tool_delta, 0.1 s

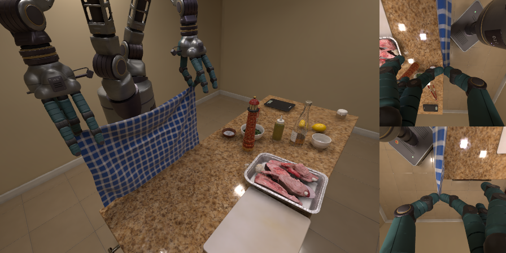R -430 333 543, 1 100 -2, 71 -2 -71, 0, tips 0 -26 230, 37 124 232, 0 2 232, -37 124 232. L -4 331 974, 2 100 -1, -71 1 71, 0, tips 0 18 232, 37 -124 232, 0 -9 235, -37 -124 232. Camera 1679, -3 53 84, 100 6 0

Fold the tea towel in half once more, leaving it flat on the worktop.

R500464500502500500500t500514495i500501500m500480490 L500535500498500500500t500482492i500500500m500527486r500500500
